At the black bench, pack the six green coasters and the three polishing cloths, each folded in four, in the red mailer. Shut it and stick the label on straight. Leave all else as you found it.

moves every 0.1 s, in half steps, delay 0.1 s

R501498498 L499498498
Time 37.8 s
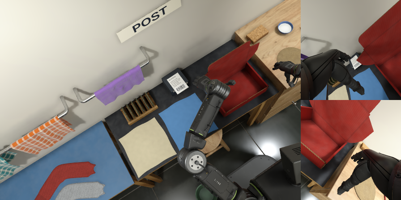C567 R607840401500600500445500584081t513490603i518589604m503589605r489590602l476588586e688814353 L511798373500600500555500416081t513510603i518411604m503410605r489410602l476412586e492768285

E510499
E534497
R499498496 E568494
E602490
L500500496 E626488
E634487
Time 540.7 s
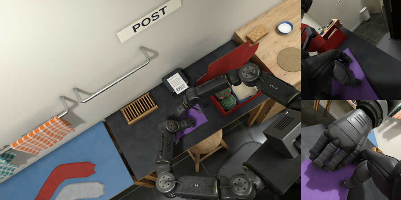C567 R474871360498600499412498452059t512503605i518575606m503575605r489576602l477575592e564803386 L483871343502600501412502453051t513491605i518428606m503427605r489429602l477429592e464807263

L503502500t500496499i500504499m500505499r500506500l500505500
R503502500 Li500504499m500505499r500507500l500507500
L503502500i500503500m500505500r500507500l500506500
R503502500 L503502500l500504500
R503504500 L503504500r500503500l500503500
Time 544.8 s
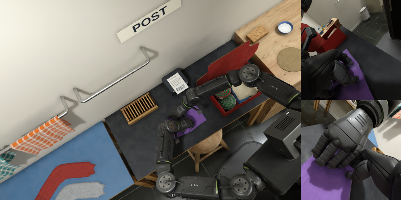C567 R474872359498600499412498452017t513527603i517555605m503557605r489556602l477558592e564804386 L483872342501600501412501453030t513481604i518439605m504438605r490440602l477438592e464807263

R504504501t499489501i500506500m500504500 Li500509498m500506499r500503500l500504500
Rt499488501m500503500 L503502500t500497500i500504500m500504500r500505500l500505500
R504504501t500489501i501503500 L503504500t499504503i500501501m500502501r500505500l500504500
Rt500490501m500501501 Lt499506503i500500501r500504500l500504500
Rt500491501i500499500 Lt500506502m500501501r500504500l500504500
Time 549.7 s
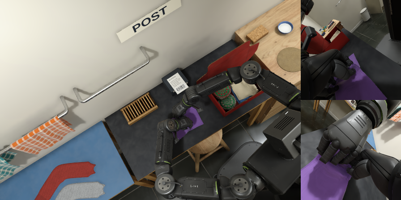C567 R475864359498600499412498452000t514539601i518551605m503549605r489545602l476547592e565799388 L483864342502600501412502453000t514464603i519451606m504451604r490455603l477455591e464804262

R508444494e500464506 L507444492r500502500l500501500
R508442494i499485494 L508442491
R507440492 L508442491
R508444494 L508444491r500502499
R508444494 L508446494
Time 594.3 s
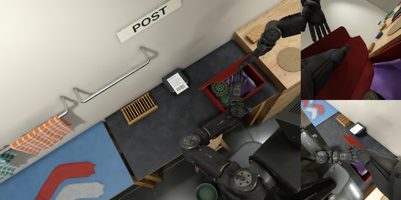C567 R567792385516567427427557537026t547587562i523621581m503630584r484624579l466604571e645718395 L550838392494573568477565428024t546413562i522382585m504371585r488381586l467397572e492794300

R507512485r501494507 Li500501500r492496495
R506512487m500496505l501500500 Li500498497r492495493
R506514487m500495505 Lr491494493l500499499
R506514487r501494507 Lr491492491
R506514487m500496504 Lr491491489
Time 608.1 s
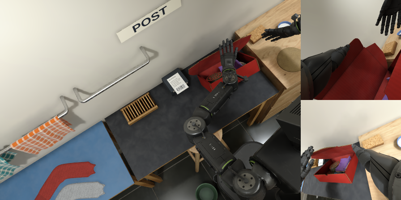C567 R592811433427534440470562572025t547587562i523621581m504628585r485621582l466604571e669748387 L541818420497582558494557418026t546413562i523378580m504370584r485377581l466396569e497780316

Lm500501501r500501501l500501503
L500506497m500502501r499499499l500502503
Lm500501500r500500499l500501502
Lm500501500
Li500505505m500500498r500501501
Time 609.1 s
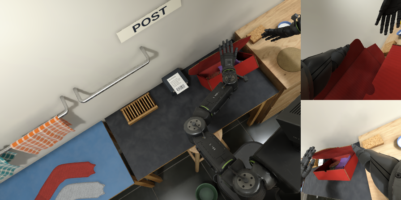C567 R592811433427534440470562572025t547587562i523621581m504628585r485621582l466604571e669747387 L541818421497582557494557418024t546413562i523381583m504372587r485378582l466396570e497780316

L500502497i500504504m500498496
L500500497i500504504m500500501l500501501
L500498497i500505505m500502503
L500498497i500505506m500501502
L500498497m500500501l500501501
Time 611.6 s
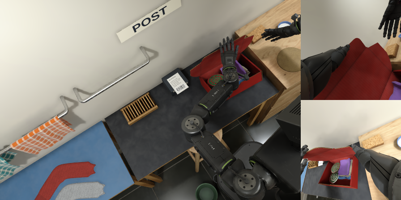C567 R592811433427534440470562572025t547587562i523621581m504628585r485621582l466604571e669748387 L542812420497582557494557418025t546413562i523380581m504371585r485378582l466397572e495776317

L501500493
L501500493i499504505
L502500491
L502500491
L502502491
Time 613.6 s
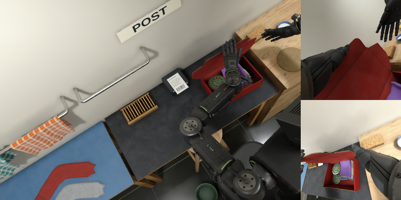C567 R592811433427534440470562572025t547587562i523621581m504628585r485621582l466604571e669748387 L544811415497582558494557418025t546413562i523378580m504371585r485378582l466397572e493776315

L502506494i500507507
hold
L501506496i499507507
hold
hold
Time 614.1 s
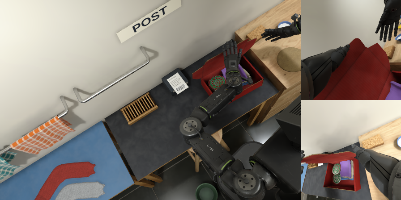C567 R592811433427534440470562572025t547587562i523621581m504628585r485621582l466604571e669748387 L545811414497582558494557418025t546413562i522380581m504371585r485378582l466397572e493777315

Li500507507
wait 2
R499504489504496501500 Li500508508
R500510479510492501500
R502518464514486502500
R501522456518480500500
R503526447521478500500 Li500507508
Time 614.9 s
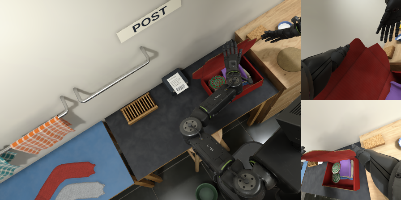C567 R592813430429536439467559574025t547587562i523621581m504628585r485621582l466604571e669747387 L545811414497582558494557418024t546413562i522380582m504371585r485378582l466397572e493777315

R503526444523476501500
R504526440523476501500 Li500507507
R504526437523474501500 Li500507507
R505526436524476500500 L498506499i500507507
R505528436524476500500
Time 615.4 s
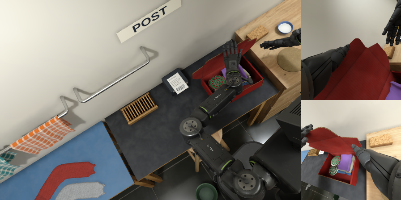C567 R593819418440546435453546575025t547587562i523621581m504628585r485621582l466604571e670744385 L545811414497582558494558418025t546413562i523380581m504371585r485378582l466397572e493777315

R504528437523476501500
R506528439523474501500
R504526440523474501500
R503528442526474501500
R502528443523476501500 Li499507507
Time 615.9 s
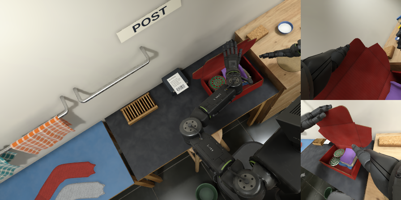C567 R594826405452558434439532573025t547587562i523621581m504628585r485621582l466604571e672743384 L545811414497582558494557418025t546413562i523380581m504371585r485378582l466397572e493777315

R499530446523476501500
R498530451523476501500
R495530454526476501500
R493532457524476500500 Li499507507
R489534461524474500500
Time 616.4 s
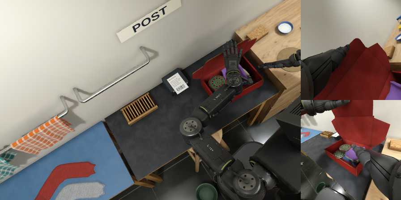C567 R594833394463569438426519565025t547587562i523621581m504628585r485621582l466604571e673745383 L545811414497582558494557418025t546413562i522380581m504371585r485378582l466397572e493777315

R486536467523474501500
R484536473523476501500 Li500507508
R481538479523478501500
R479542482523478501500 Li500507507
R478548486521478500500 Li500506507
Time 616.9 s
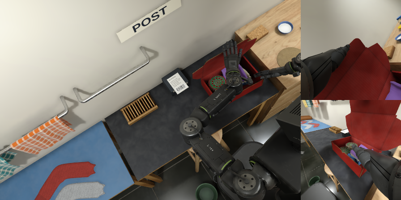C567 R591841387474579445416508553025t547587562i523621581m504628585r485621582l466604571e671751385 L545811414497582558494557418025t546413562i522379581m504371585r485378582l466397572e493777315

R476552488520480501500 Li500506507
R478550489518482500500
R481544491517484502500 Li499509510
R485534493514486499500 Li499510510
R490526494511490499500 Li499510510
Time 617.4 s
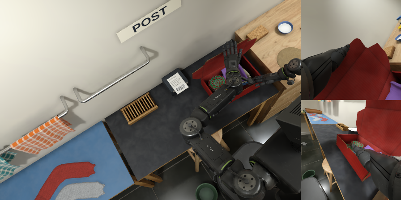C567 R587852385481587454409501540025t547587562i523621581m504628585r485621582l466604571e666760388 L545810414497582558494558418025t546413562i523378580m504371585r485378582l466397572e493777315

R493516496
Li499506506
Li499507507
hold
Li500507507
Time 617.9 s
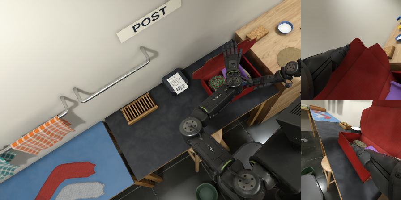C567 R586856385483589458407499536025t547587562i523621581m504628585r485621582l466604571e665763389 L545811414497582558494558418025t546413562i522380581m504371585r485378582l466397572e493777315

hold
R500502497
R500504497
R500506497
R500508500
R500508500
R498508499
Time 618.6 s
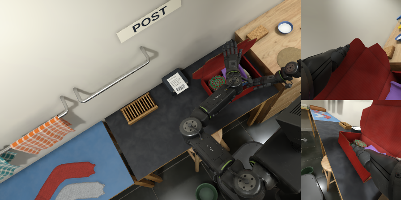C567 R586857385483589458407499536025t547587562i523621581m504628585r485621582l466604571e665764389 L545811414497582558494557418025t546413562i523380581m504371585r485378582l466397572e493777315

R498506499
R500508497
R500508497
R500508497
R500506500
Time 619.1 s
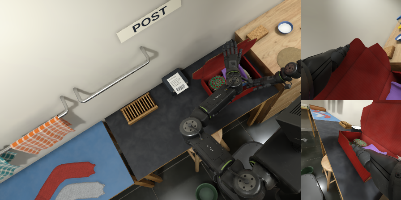C567 R586859385483589457407499536025t547587562i523621581m504628585r485621582l466604571e664766389 L545811414497582558494558418025t546413562i523380581m504371585r485378582l466397572e493777315

R500508500
R500508500 Li499506507
R500508497
R498506499
R498508499e502512494
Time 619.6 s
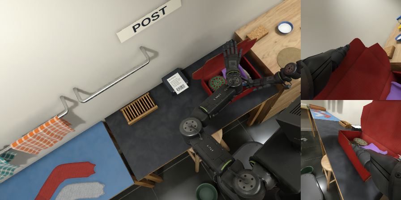C567 R586861385483589458407499536025t547587562i523621581m504628585r485621582l466604571e664767389 L545811414497582558494558418025t546413562i522378580m504371585r485378582l466397571e493777315

R498508499 Li499508509
R501508498
hold
Rl500500499 Li500509509
Rl501500500
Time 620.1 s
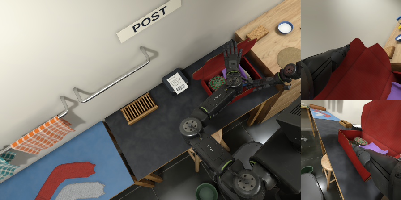C567 R586862385483589458407499536025t547587562i523621581m504628585r485621582l466604571e664769388 L545810414497581558494558419026t546413562i522378580m504371585r485378582l466397571e493777315

R498500499
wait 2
Rl499501498 Ll501500500
Li499508508
R498502499
R498504499l499501497
R500506497l499501497 Li500508509
Rl499501496 Li500509509l499500500
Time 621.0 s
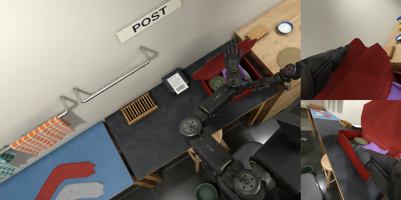C567 R586863385483589458407499536025t547587562i523621581m504628585r485621582l467602573e664770388 L545810414497582558494558418025t546413562i522379581m504371585r485378582l467397571e493777315

R500504500l499502496 Li500509509
R500504500l500502495 Li499509509
R500506500l501500500
R500506500
R500506500l500500502 Ll500501501
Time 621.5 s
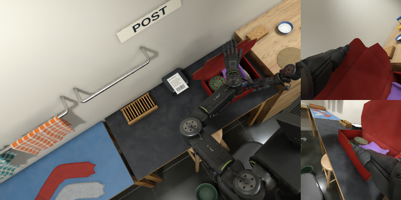C567 R586864385483589458407499536025t547587562i523621581m504628585r485621582l466604569e664771388 L545810414497581558494558419025t546413562i522380581m504371585r485378582l466396571e493777315

R501506498l500500501
R500508497
Rl499499502
R500500500500500500500i499499501l499499502 L500500500500500500500
R501498498
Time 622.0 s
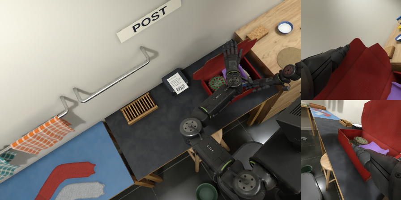C567 R585864385483590459407499536025t547587562i523621581m504628585r485621582l467604570e663771388 L545810414497581558494558419025t546413562i523380581m504371585r485378582l466397572e493777315

R501500498497500500500l499498502
Rl500497503
hold
Ri501500500l499500500
Rl499501499
L500504497i499506506
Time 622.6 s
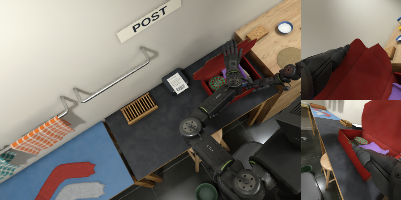C567 R586864385483590459406499535025t547587562i522620581m504628585r485621582l466602573e664771388 L545810414497581559494559419024t546413562i522381583m504371585r485378582l466397572e493777315

Rl500501499 L501506496i499505506
R501502496 L502506494
Rl500501499 L502508491i500505506
Rl500500499 L502510491i500505506
R500504497 L502512491i500506506
Rl499499500 L502512491
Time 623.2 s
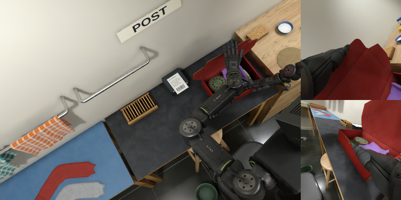C567 R586864385483590459407499535025t547587562i522621581m504628585r485621582l467604571e664771388 L546810413497581559494559419025t546413562i523379581m504371585r485378582l466397572e493778314

Rl499500499 L504514490
L504516490i499506507
Rl499501498 L502516491i499507508
Rl499501497 L502516491i499507507
Rl499501497 L501516493
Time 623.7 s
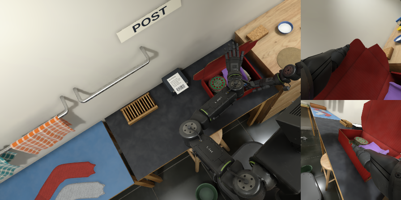C567 R585864385483590459406498535025t547587562i522621581m504628585r485621582l467602573e663771388 L547811411498580560494559420026t546413562i522378580m504371585r485378582l466397572e493779313

Rl499502496 L502518491i500508508
Rl499502495 L501518493i500509509l500499500
Rl499503494 L502520494i499510509
Rl499503494 L502520494
Rl499503494 L502520494i499508507
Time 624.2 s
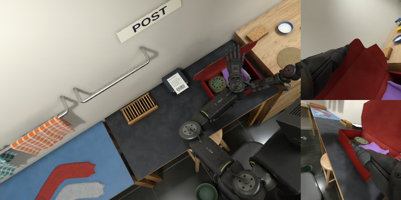C567 R586864385483590459406498535025t547587562i522621581m504628585r485621582l466604571e663771388 L548812409498580560494560420026t546413562i523378579m504371585r485378582l466395570e493781312

Rl499502495 L501520493i499508507
Rl499502495 L501522493i500508507l501503503
Rl499502495 L502522494l501503504
Rl499502494 L501524496i500507507l500503504
Rl499502495 L501524496i499508508
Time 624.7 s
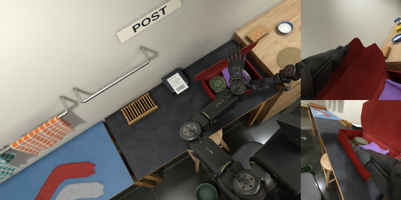C567 R586864385483590459407498536025t547587562i522621581m504628585r485621582l466607567e663771388 L549813407497580560494560420025t546413562i523380580m504371585r485378581l467395569e493782312

Rl499501495 L500526497i499508509l500504505
Rl499501496 L500526497l500505506
Ri501499502 L500526497r500501501l500505506e502500501
R500502500497500500500l501496503 L500528497l500505505
Rl501497504 L498524499i499509509
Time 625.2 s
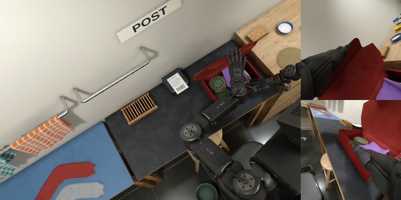C567 R586864385483589459407499536025t547587562i522622580m504628585r485621582l465609561e663771388 L550815406496580560494560420025t546413562i522380581m504371585r485378582l467396571e493783311

Ri500497504l501498503 L500520497i499507508
Ri500496504l500499502 L500514497i499507508
Ri499496504l500499503 L501510496t502500500i500505505l500499500
Lt502500500l500499499
Ri500499501l500499503 Lt500499500l500498498
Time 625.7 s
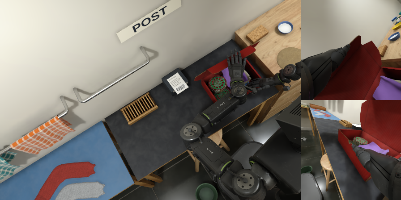C567 R586864385482589458407498536024t547587562i523620582m504628585r485621582l466605566e664771388 L550818405497581559494559419022t547413563i522385587m504371585r485379582l466399574e493784311

Li499500501
Rl499499502 Lt499500500i499499500l500498498
Ri500499500l499499502 Lt498499500i499498499
Ri499500500 Li499498498
Ri500501500l500498503 Li499498498
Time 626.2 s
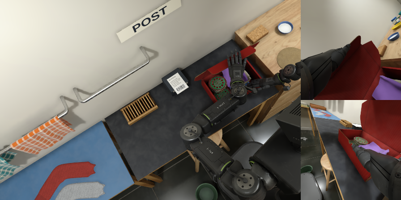C567 R586864385483589459407499536024t547587562i523619582m504628585r485621582l466605569e664771388 L550818405497581559494558419024t548413562i522382585m504371585r485379582l466397572e493784311

Li499501501
Ri500499501 Lt499500500i499501501
Ri500497503 Li499504504
Ri500498502 Lt498500500i500502502
Li500501500
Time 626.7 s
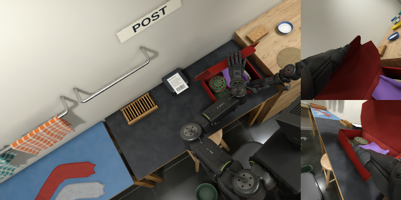C567 R586864385483589459406499535025t547587562i522620582m504628585r485621582l466603571e664771388 L550819405497581558494558419024t547413562i522380583m504371585r485379582l466397571e493784311

L498504499502500501500t500500501
L498504499503500503500t501500501i500499500
L500506500507498504500t499500500i500501501
Ri501500500 L500506500507498504500t498499500i500500501
L500506500509498505500
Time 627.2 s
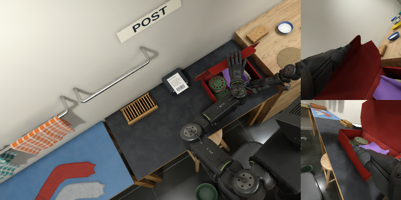C567 R586864385483590459406499535024t547587562i522620582m504628585r485621582l466603571e664771388 L550819405496580560493560420025t547413563i522379581m504371585r485379582l467396571e494785310

L498506499507500504500
L497508500507500504500i500501501
Rl500499500 L497508503507500504500t499499499l500500499
L496510505i499502502
L495510506503498503500t499499499i499502502l500500499
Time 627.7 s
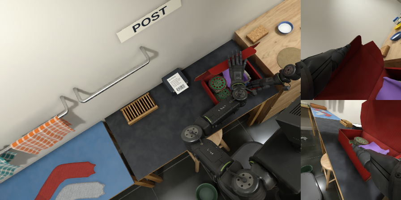C567 R586864385483590459406499535025t547587562i523621581m504628585r485621582l467603572e664771388 L550819405494575565491565424026t548413563i523378580m504371585r485379582l467397571e495788309

L493510508503498503500t499499499i499502502l500500501
Ri500499501l499501499 L492510512i500503502
L492510512503500503500i500501501
L492510512i500502501l500500499
L492508509i500501499
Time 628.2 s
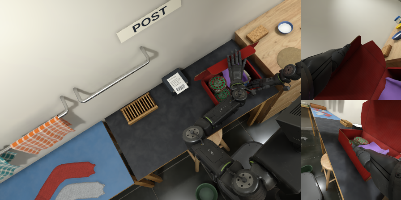C567 R586864385483589459406499535025t547587562i522621581m504628585r485621582l466604570e664771388 L549820407492573568490567427025t548413562i522380582m504371585r485379582l467397572e496789309

Ri501499501l500500501 L492510509t498499500i500501499
L492510509498498499500t497499500i500500499
Rl500498503 L492510509496498499500i500500498l500499498
Ri500499501 L492510509i500499497e503492508
L493510508494498498500t496499501i500498496
